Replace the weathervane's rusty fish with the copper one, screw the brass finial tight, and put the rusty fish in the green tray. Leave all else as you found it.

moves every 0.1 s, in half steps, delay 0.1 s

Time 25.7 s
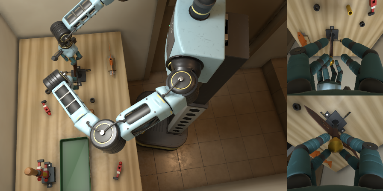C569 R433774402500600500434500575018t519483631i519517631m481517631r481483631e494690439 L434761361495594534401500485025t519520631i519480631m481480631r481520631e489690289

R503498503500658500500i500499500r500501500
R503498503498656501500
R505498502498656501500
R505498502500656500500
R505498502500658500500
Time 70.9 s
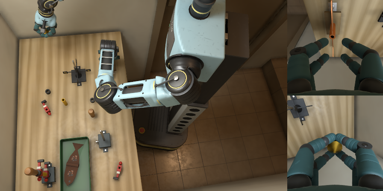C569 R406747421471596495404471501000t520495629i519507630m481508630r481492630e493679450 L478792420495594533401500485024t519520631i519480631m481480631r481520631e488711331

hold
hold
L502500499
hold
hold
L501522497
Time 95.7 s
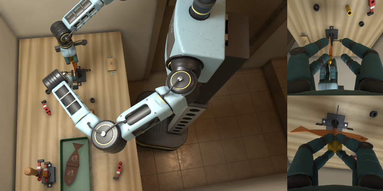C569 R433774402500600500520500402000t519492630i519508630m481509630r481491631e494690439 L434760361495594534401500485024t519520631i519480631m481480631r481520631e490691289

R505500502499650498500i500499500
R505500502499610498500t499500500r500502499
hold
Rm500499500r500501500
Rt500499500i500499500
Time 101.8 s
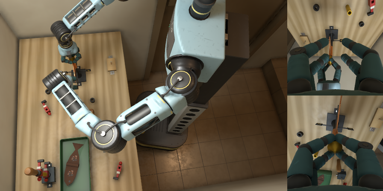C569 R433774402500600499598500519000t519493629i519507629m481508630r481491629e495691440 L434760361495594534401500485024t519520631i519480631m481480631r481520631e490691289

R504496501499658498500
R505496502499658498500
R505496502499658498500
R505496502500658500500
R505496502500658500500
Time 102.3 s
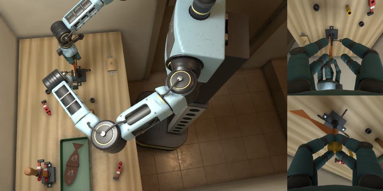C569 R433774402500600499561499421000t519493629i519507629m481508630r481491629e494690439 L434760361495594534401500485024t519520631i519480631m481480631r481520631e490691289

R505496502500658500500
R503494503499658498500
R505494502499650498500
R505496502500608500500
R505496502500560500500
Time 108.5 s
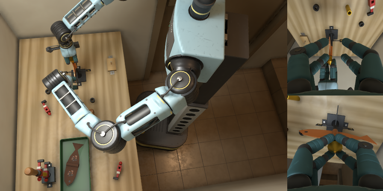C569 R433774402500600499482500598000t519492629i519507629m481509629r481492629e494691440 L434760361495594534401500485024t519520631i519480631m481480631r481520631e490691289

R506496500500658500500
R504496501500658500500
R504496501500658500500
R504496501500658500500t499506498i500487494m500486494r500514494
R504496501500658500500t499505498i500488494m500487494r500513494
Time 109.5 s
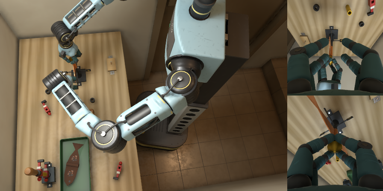C569 R433774402499600500589500454000t519492629i519506630m481509630r481491630e494691440 L434760361495594534401500485024t519520631i519480631m481480631r481520631e490691289

R503498503499658498500e500494487
R503498503499658498500m500491496
R503498503500658500500t499503499i500493497
R505498502500660500500m500492497r500508497
R505498502500650500500t499502499i500494497
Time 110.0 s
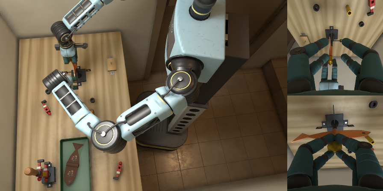C569 R433774402500600500498500400000t519492629i519507630m481509630r481491630e494689439 L434760361495594534401500485024t519520631i519480631m481480631r481520631e490691289

R505498502498610501500m500493497
Rr500507497
Rm500493497
hold
R505498502500502500500m500492496r500508497
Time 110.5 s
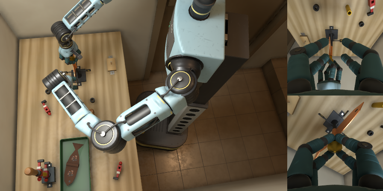C569 R433774402499600500434499425000t519492629i519507630m481509630r481490630e494689439 L434760361495594534401500485024t519520631i519480631m481480631r481520631e490691289

Ri500493497
hold
Ri500494497m500493497r500507497
R505498502500498500500t500497500i500501499m500499499r500501499
R505498502500496500500t500493502i500507501m500505501r500495501
R505498502500494500500t500491502i500510501m500507501r500493501
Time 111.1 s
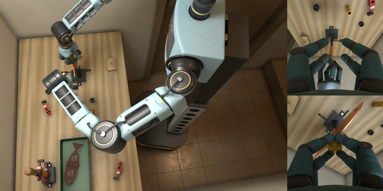C569 R433774402499600500434499425000t519492629i519507630m481509630r481490630e494689439 L434760361495594534401500485024t519520631i519480631m481480631r481520631e490691289

R505498502500494500500t499492502i500510502m500508501r500492501
R505498502500492500500t499496500i500509501m500507500r500493501
R505498502500486500500t500499500i500503500m500504500r500497500
R503498503500474500500m500501500r500499500
R503498503500446500500i500498500m500499500r500501500
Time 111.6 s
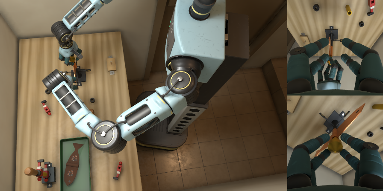C569 R433774402500600500438500422020t518483631i519518631m481518631r481482631e494689439 L434760361495594534401500485024t519520631i519480631m481480631r481520631e490691289

R503498503500408500500
R504498501500374500500
R504498501500354500500
R505498502500348500500
R505498502500346500500
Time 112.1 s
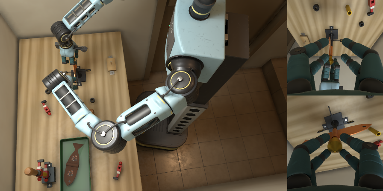C569 R433774402500600500497500400018t519483631i519517631m481517631r481483631e494690439 L434760361495594534401500485024t519520631i519480631m481480631r481520631e490691289

R505498502500344500500
R503498503501344502500
R503498503501344502500
R503498503501344502500
R505498502500344500500
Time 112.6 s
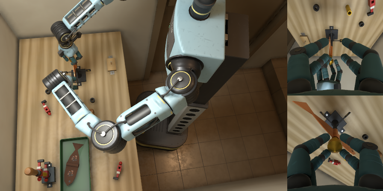C569 R433774402500600500588500452018t519483631i519517631m481517631r481483631e494690440 L434760361495594534401500485024t519520631i519480631m481480631r481520631e490691289

R505498502500344500500
R505498502500344500500
R504498501501344502500
R504498501501344502500
R503498503501344502500
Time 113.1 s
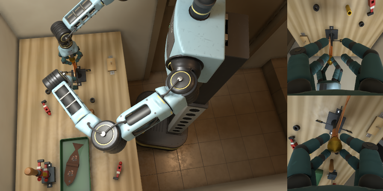C569 R433774402500600500583500556018t519483631i519517631m481517631r481483631e494691440 L434760361495594534401500485024t519520631i519480631m481480631r481520631e490691289

R503498503500344500500
R503498503500344500500
R504498501500344500500
R504498501500344500500
R505498502500346500500
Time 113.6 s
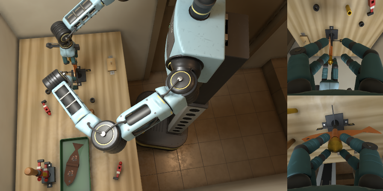C569 R433774402500600500476500597018t519483631i519517631m481517631r481483631e495691440 L434760361495594534401500485024t519520631i519480631m481480631r481520631e490691289

R503498503500346500500
R503498503501344502500
R503498503501344502500
R505498502500344500500
R505498502500344500500
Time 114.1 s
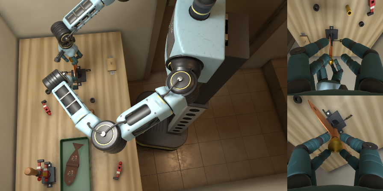C569 R433774402499600500406499534018t519483631i519517631m481517631r481483631e495692440 L434760361495594534401500485024t519520631i519480631m481480631r481520631e490691289

R505498502500370500500
R505498502500418500500
R503498503500462500500
hold
hold
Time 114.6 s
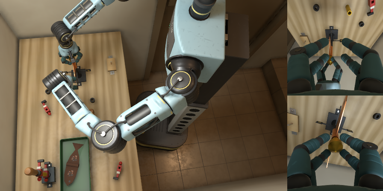C569 R433774402500600500410500457018t519483631i519517631m481517631r481483631e495692440 L434760361495594534401500485024t519520631i519480631m481480631r481520631e490691289

hold
Rt500505500i500495500m500496500r500505500
R504498501500504500500
Rt500505500i500495500m500496500r500505500
R504498501500506500500t500505500i500495500m500495500r500505500
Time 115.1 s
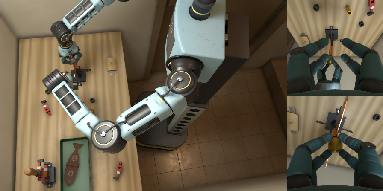C569 R433774402500600500410500457009t519487631i519513631m481514631r481487631e495692440 L434760361495594534401500485024t519520631i519480631m481480631r481520631e490691289

R504498501500506500500t500505500i500495500r500505500
R505498502500510500500t500505500i500495500m500498500r500500499
R505498502500520500500t500504498i500493497m500494497r500507497
R503500503500536500500t500511494i500482491m500482491r500519491
R503498503500574500500t500513492i500478487m500477488r500523488
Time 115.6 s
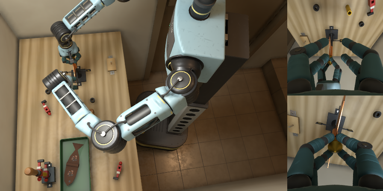C569 R433774402500600500407500464001t519492631i519509631m481512631r481489631e495692440 L434760361495594534401500485024t519520631i519480631m481480631r481520631e490691289

R505498502500610500500
R505496502500638500500t499511494r500521489
R505496502500650500500t499512494i500478487m500478488r500523487
R505496502498654501500t499514493i500476485m500476486r500526485
R505496502499656503500t499516491i500473482m500473483r500528482e497494497
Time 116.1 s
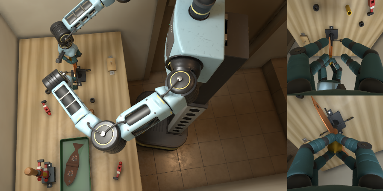C569 R433775402501600500410500544000t520495629i519506630m481508630r481492630e495692439 L434760361495594534401500485024t519520631i519480631m481480631r481520631e490691289

R505496502501656502500
R504496501500656500500
R504496501500656500500m500474484
R504496501500656500500
R504496501500656500500
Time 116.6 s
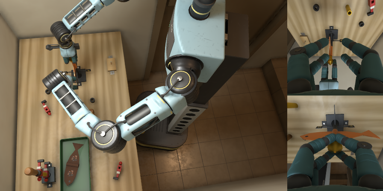C569 R433775402500600500498500600000t520496629i519506630m481507629r481492630e495691439 L434760361495594534401500485024t519520631i519480631m481480631r481520631e490691289

R504496501500656500500
R504494501500654500500
R504494501500654500500
R504494501500656500500
R504494501500656500500
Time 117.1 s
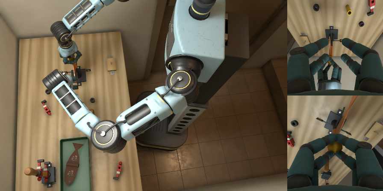C569 R433775402500600500588500548000t520496629i519506630m481507629r481492630e495691439 L434760361495594534401500485024t519520631i519480631m481480631r481520631e490691289

R504494501500656500500
R504494501500656500500r500527483
R504494501500656500500
R504494501500656500500i500474483
R506494500500658500500
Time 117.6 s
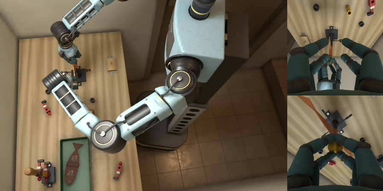C569 R433775402500600500583500444000t520493629i519503629m481508630r481497628e494691439 L434760361495594534401500485024t519520631i519480631m481480631r481520631e490691289

R506492500500660500500i500478484
R506496500498482501500i500480485m500471482r500519486
R504492501499438503500i500483487
Rt500524488i500485488
Ri500481486
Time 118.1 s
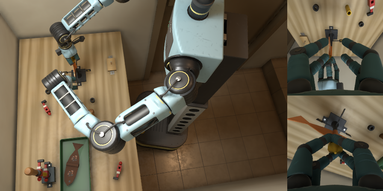C569 R433775402502600501565499424000t519491630i519500628m481510631r481500628e495691438 L433760361495594534401500485024t519520631i519480631m481480631r481520631e490691289

hold
R508498504500504500500t499519490
hold
Rt499519490
hold
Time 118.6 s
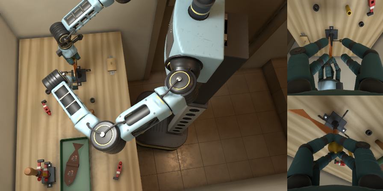C569 R433775402501600501570500429000t519492630i519502628m481509631r481499627e495692437 L434760361495594534401500485024t519520631i519480631m481480631r481520631e490691289

R508496504i500478485m500473482
R508496504499496503500t499508495i500490493m500484490r500508494
R509494501499494503500t499486501i500516502m500509499r500483503
Rt499472502i500535503m500528501r500464504
R507490502t499470501i500540503m500530501r500460503
R506470504t500478500i500544502m500526500r500456502
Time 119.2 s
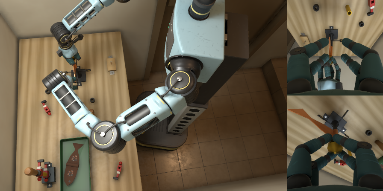C569 R433775402501600500572500430023t519475632i519515630m481521631r481487629e495691439 L434760361495594534401500485024t519520631i519480631m481480631r481520631e490691289

R506452504499502503500t500491499i500520499m500512499r500479499
R498422501496502508500t500498500i500504500m500504500r500495500
R489398498495500515500i500496500r500503500
R474386492491500527500t500501500i500495501r500505501
R466388489488500538500m500499500
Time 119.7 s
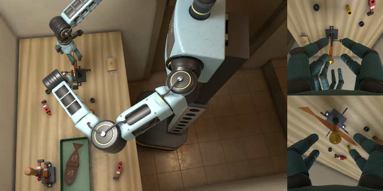C569 R432764402496600499571502430064t518461631i519541631m481539631r481458630e493684445 L434760361495594534401500485024t519520631i519480631m481480631r481520631e490691289

R464406489486500539500
R471430489487498534500
R481458494
hold
hold
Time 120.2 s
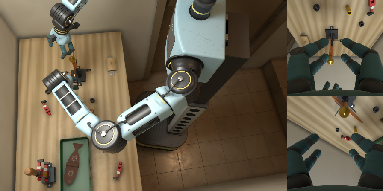C569 R425747399473596491570513430060t518462631i519538631m481538631r481462631e493673455 L434760361495594534401500485024t519520631i519480631m481480631r481520631e490691289

hold
hold
hold
hold
hold
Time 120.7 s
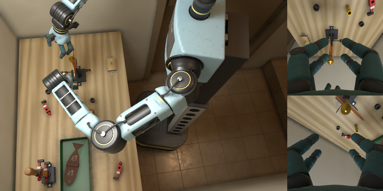C569 R424746399472596490570513430060t518462631i519538631m481538631r481462631e493673455 L434760361495594534401500485024t519520631i519480631m481480631r481520631e490691289

hold
hold
hold
hold
hold
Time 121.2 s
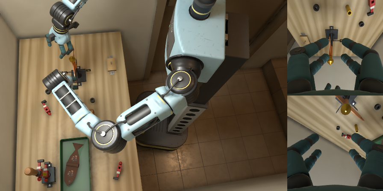C569 R424746399473596490570513430060t518462631i519538631m481538631r481462631e493673455 L434760361495594534401500485024t519520631i519480631m481480631r481520631e490691289

done
